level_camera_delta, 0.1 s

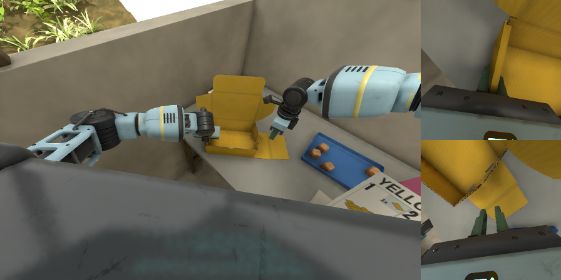R 266 477 351, 0 100 -1, 59 1 81, 19. L -12 566 403, 5 92 38, 99 0 -11, 9. Base. Camera 588, 0 83 56, 100 0 0

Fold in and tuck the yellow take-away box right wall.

R531504495500528499482 L501509498500500500498 B500500500
